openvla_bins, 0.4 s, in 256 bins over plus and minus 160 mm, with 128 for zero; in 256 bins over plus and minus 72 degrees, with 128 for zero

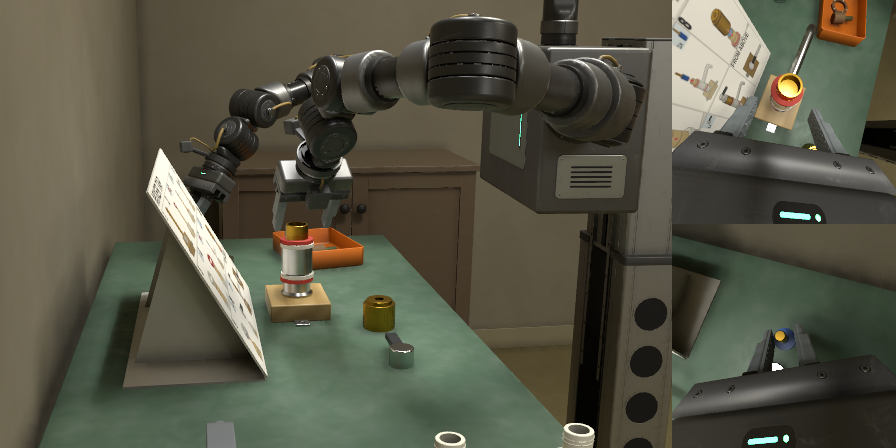R -307 -1 1697, -48 85 -22, -65 -18 73, 28. L -54 -6 1350, -20 64 74, 95 -6 31, 72. Base. Camera 1281, 1 -98 -22

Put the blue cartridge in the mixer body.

170 110 73 128 120 126 1 149 144 116 111 67 97 166 128 128 128
